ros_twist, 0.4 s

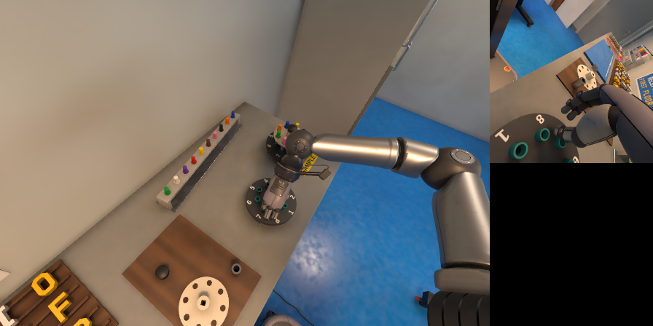R 405 -252 83, 0 0 -100, -7 100 0, 18, tips 12 24 105, 20 54 105, 5 55 106, -8 34 52. Base. Camera 354 31 630, 30 -54 -79, -82 -57 8

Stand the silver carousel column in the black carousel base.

twist: {linear: {x: 0.001, y: 0.190, z: 0.008}, angular: {x: 0.01, y: 0.00, z: -0.66}}
gripper: {position: 0.018}
thumb: {thumb_x: 0.000, thumb_y: 0.000, thumb_z: 0.000}
index: {index_x: 0.000, index_y: 0.004, index_z: 0.000}
middle: {middle_x: 0.000, middle_y: 0.000, middle_z: 0.000}
ring: {ring_x: 0.000, ring_y: -0.002, ring_z: 0.004}
cmd_vel: {linear: {x: 0.000, y: 0.000}, angular: {z: 0.000}}
